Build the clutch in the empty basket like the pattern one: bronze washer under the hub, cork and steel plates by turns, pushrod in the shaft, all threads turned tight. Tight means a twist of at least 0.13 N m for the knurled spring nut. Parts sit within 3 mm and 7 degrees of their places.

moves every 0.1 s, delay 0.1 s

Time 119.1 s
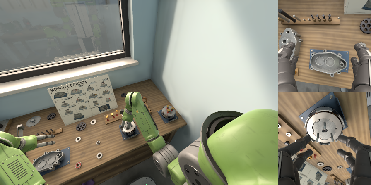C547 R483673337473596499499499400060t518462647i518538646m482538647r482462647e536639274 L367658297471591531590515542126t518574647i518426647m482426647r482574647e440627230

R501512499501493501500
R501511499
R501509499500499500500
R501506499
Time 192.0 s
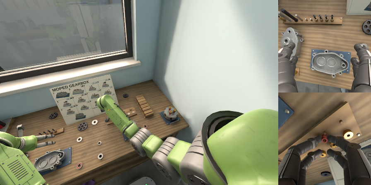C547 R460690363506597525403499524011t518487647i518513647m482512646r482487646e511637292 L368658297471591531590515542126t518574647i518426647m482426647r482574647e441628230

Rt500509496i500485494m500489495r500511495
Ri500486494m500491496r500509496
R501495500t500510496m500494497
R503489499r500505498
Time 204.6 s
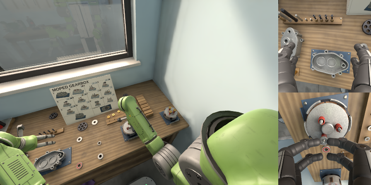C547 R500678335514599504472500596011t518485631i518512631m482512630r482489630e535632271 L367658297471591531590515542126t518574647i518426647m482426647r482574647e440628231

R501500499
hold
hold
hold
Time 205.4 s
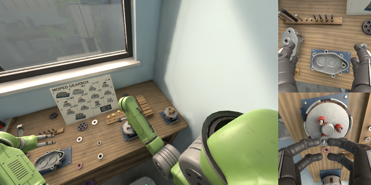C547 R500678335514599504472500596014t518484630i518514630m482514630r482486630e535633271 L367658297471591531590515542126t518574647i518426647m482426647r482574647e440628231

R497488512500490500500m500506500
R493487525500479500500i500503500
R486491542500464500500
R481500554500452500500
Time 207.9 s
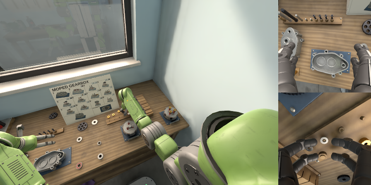C547 R486694372502599514401500515027t518479630i518521630m482521630r482478630e523629297 L367658297471591531590515542126t518574647i518426647m482426647r482574647e440628230

Ri500495500m500495500
Rt500502500i500495500m500495500r500505500
Rt500501500m500496500
Rt500499500i500499500m500499500r500501500
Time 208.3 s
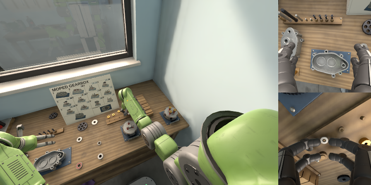C547 R486694372502599514401500515013t518485630i518514630m482514630r482485630e523629297 L367658297471591531590515542126t518574647i518426647m482426647r482574647e440628230

Rt500500499i500497498m500497498r500503498
Rt500501500i500499500m500499500r500501500
Rt500501500i500498500m500498500r500502500
Rt500503499i500496499m500496499r500504499
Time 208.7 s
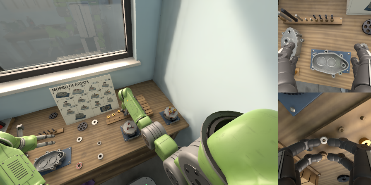C547 R486694372502599514401500515011t518486630i518513630m482513630r482487630e523629297 L367658297471591531590515542126t518574647i518426647m482426647r482574647e440628230

R500498499m500496498
R500495499t500504498i500494497m500496498r500504498
R501487497i500495498
R502476492500499500500t500503499m500499500r500501500
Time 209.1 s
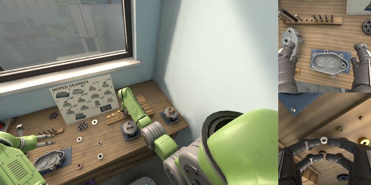C547 R486692372502599514401500515011t518486630i518513630m482509628r482491628e523628296 L367658297471591531590515542126t518574647i518426647m482426647r482574647e440628230

R502466482500497500500t500502499i500496499m500501501r500499501
R502458472500495500500i500497499m500502502r500498502
R503461461500493500500r500498501
R504472452500492500500t500501500i500498499m500502501r500498501
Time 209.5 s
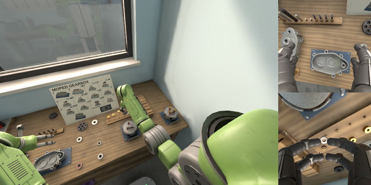C547 R487678364501599515400499510011t518486631i518513631m482509629r482490629e526627291 L368658297471591531590515542126t518574647i518426647m482426647r482574647e440628230

R504486452499492499500
R503497460499493499500
R502502473499495500500i500499499m500501500r500499500
R502504487
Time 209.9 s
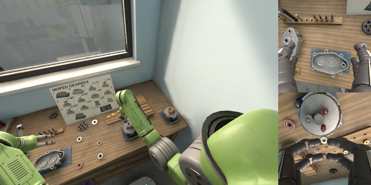C547 R488673346499599515400499499011t518486631i518513631m482511630r482489630e532628276 L367658297471591531590515542126t518574647i518426647m482426647r482574647e440628231

hold
hold
hold
hold
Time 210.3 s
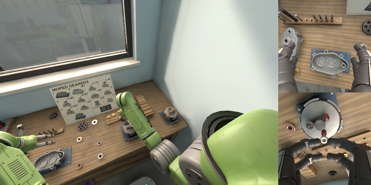C547 R488673345499599514400499498011t518486631i518513631m482511630r482488630e533628275 L367658297471591531590515542126t518574647i518426647m482426647r482574647e440628231

R501500498
R501502498r500499501
R501505498
R500508499
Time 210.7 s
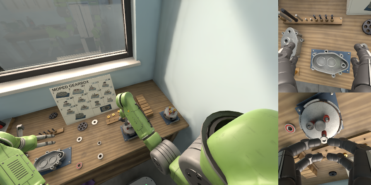C547 R488674344499599514400499498011t518486631i518513631m482511630r482488630e533629275 L367658297471591531590515542126t518574647i518426647m482426647r482574647e440628231

R500509499
R501508500i500499500
R501505499
hold
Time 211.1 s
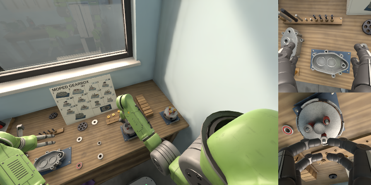C547 R488678344499599514400500498011t518486631i518513631m482511630r482488631e533630274 L367658297471591531590515542126t518574647i518426647m482426647r482574647e440628231

hold
hold
hold
R501499500
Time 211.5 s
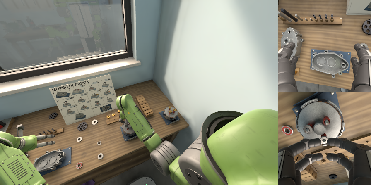C547 R488678344499599514400499498011t518486631i518513631m482511630r482488631e533630274 L367658297471591531590515542126t518574647i518426647m482426647r482574647e440628231

R501498502500498500500t500499500i500501500
R502497507500495500500m500501500r500499500
R503500520500487500500t500498500i500503500m500503500r500497500
R505505535500478500500t500495500i500505500m500507500r500494500
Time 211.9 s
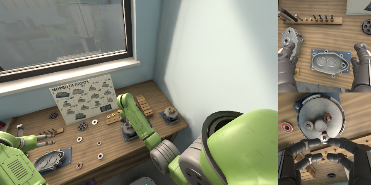C547 R488677347498599514400499493013t518485631i518514631m482512630r482487631e533630275 L367658297471591531590515542126t518574647i518426647m482426647r482574647e440628231

R507511548500470500500t500493500i500508500m500509501r500492500e492492533
R508515554500465500500i500506500e492489539
R507517549501467500500m500504500e493489538
R506516539501474500500m500502500
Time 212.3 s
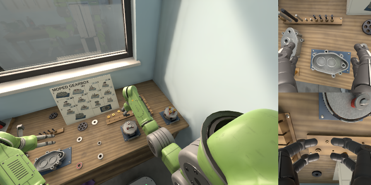C547 R490683367493599511413499451026t518478631i518521631m482520631r482479631e529627288 L367658297471591531590515542126t518574647i518426647m482426647r482574647e440628231

R505511522501484501500
R503506509501493501500
R501503501501498500500t500501500
R500500499
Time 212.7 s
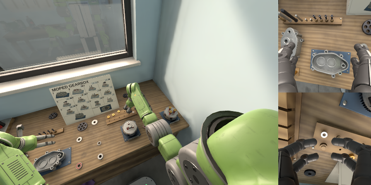C547 R492687375491599509425499434028t518478631i518522631m482521631r482479631e528624297 L367658297471591531590515542126t518574647i518426647m482426647r482574647e440628230

R500499499501500500500
hold
hold
R501503499
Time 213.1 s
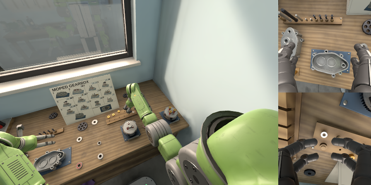C547 R492687375491599510425500434027t518479631i518522631m482521631r482479631e528625297 L367658297471591531590515542126t518574647i518426647m482426647r482574647e440628230

R501508499
R501512499
R501514500
R501511499
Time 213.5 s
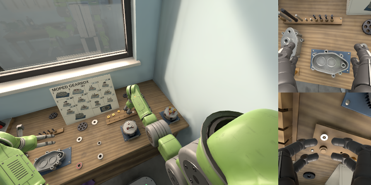C547 R492691375491599510425500434027t518479631i518522631m482521631r482479631e528626298 L367658297471591531590515542126t518574647i518426647m482426647r482574647e440628230

R501505499
R501501499
hold
hold
hold
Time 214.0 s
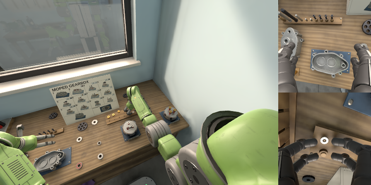C547 R492694375491599510425500434027t518479631i518522631m482521631r482479631e528627298 L367658297471591531590515542126t518574647i518426647m482426647r482574647e440628230

Rt500505500i500494500m500495500r500505500
hold
Ri500494500m500495500r500505500
Rt500503500i500495500m500495500r500505500
hold
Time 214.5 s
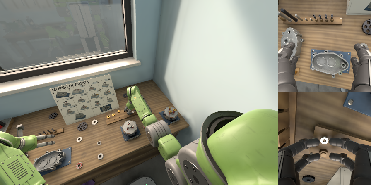C547 R492694375491599510425500434017t518483631i518516631m482517631r482483631e528627298 L367658297471591531590515542126t518574647i518426647m482426647r482574647e440628230

Rt500503500
Rt500500499i500497498m500498499r500503499
Rt500502497i500494496m500496497r500505497
R500498499t500501498
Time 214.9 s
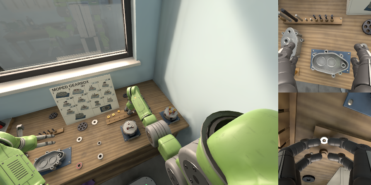C547 R492694375491599510425500434012t518485631i518514631m482513630r482487631e528627298 L367658297471591531590515542126t518574647i518426647m482426647r482574647e440628230

R500495499t500503499i500494498m500495498r500504498
R500487496500496500500m500497500
R498478488500490500500
R495469477500481500500m500500501r500500501
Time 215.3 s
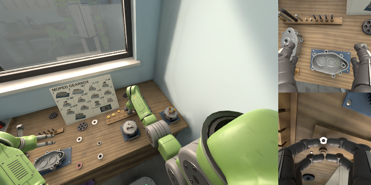C547 R492691374491599510426500433011t518485631i518512630m482508628r482492628e528626297 L367658297471591531590515542126t518574647i518426647m482426647r482574647e440628230

R492462464500470500500t500502499i500497499m500501501r500499502
R490463453500461500500m500502501r500498501
R489469445499454500500i500498499m500502501r500498501
R489480440499449500500t500501499m500502501r500498501
